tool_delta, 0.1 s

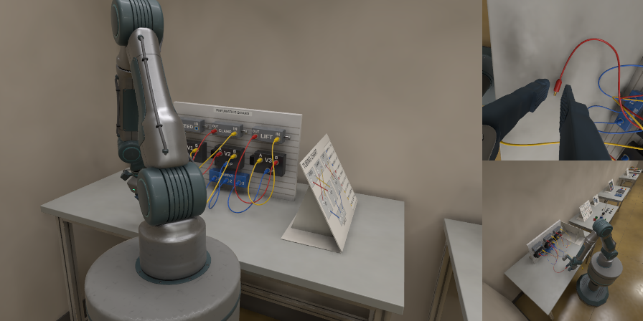R -269 526 1121, 21 90 38, 44 -44 78, 24. Base. Camera 593, 1 31 95, 100 -3 0

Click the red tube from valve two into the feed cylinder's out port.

R500500507502500500500
